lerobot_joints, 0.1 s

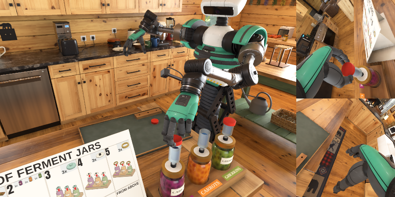R joints 93 64 -72 121 -110 89 -122, 432 -214 1272, 0 -1 -100, 100 -7 0, 96, tips 15 -12 123, 21 106 124, 4 106 125, -13 107 122, -28 104 102. L joints 66 29 -22 50 17 -74 17, 660 443 1186, 4 11 -99, -91 -40 -8, 35, tips 15 -20 124, 24 -69 125, 7 -70 125, -10 -42 56, -22 -42 51. Torso joints 420. Base. Camera 966 781 1547, -47 -75 -46, -85 53 1
{"right_j1.pos": 92.8, "right_j2.pos": 64.5, "right_j3.pos": -72.5, "right_j4.pos": 121.2, "right_j5.pos": -110.1, "right_j6.pos": 88.5, "right_j7.pos": -121.6, "right_grip.pos": 100, "right_thumb_x.pos": 15.0, "right_thumb_y.pos": -12.1, "right_thumb_z.pos": 123.1, "right_index_x.pos": 21.1, "right_index_y.pos": 105.7, "right_index_z.pos": 124.2, "right_middle_x.pos": 4.0, "right_middle_y.pos": 106.3, "right_middle_z.pos": 125.3, "right_ring_x.pos": -12.5, "right_ring_y.pos": 106.7, "right_ring_z.pos": 121.6, "right_little_x.pos": -28.1, "right_little_y.pos": 104.4, "right_little_z.pos": 102.2, "left_j1.pos": 66.3, "left_j2.pos": 29.5, "left_j3.pos": -22.1, "left_j4.pos": 49.9, "left_j5.pos": 17.4, "left_j6.pos": -73.9, "left_j7.pos": 17.3, "left_grip.pos": 37, "left_thumb_x.pos": 15.0, "left_thumb_y.pos": -19.7, "left_thumb_z.pos": 124.1, "left_index_x.pos": 23.9, "left_index_y.pos": -69.5, "left_index_z.pos": 125.1, "left_middle_x.pos": 6.7, "left_middle_y.pos": -70.3, "left_middle_z.pos": 125.0, "left_ring_x.pos": -9.6, "left_ring_y.pos": -42.0, "left_ring_z.pos": 56.1, "left_little_x.pos": -21.6, "left_little_y.pos": -41.5, "left_little_z.pos": 51.2, "t1.pos": 420.0, "forward.pos": 0.0, "left.pos": 0.0, "turn_left.pos": 0.0}

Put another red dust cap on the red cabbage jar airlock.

{"right_j1.pos": 92.8, "right_j2.pos": 64.4, "right_j3.pos": -72.4, "right_j4.pos": 121.2, "right_j5.pos": -110.1, "right_j6.pos": 88.5, "right_j7.pos": -121.6, "right_grip.pos": 100, "right_thumb_x.pos": 14.9, "right_thumb_y.pos": -12.0, "right_thumb_z.pos": 123.1, "right_index_x.pos": 21.1, "right_index_y.pos": 105.6, "right_index_z.pos": 124.3, "right_middle_x.pos": 3.9, "right_middle_y.pos": 106.3, "right_middle_z.pos": 125.3, "right_ring_x.pos": -12.6, "right_ring_y.pos": 106.7, "right_ring_z.pos": 121.6, "right_little_x.pos": -28.2, "right_little_y.pos": 104.3, "right_little_z.pos": 102.2, "left_j1.pos": 65.6, "left_j2.pos": 29.8, "left_j3.pos": -21.9, "left_j4.pos": 50.4, "left_j5.pos": 17.5, "left_j6.pos": -73.7, "left_j7.pos": 17.3, "left_grip.pos": 21, "left_thumb_x.pos": 16.8, "left_thumb_y.pos": -37.5, "left_thumb_z.pos": 120.4, "left_index_x.pos": 22.6, "left_index_y.pos": -61.3, "left_index_z.pos": 123.1, "left_middle_x.pos": 6.4, "left_middle_y.pos": -63.2, "left_middle_z.pos": 123.0, "left_ring_x.pos": -9.7, "left_ring_y.pos": -42.2, "left_ring_z.pos": 55.8, "left_little_x.pos": -20.9, "left_little_y.pos": -40.7, "left_little_z.pos": 52.1, "t1.pos": 420.0, "forward.pos": -0.1, "left.pos": 0.1, "turn_left.pos": 0.0}
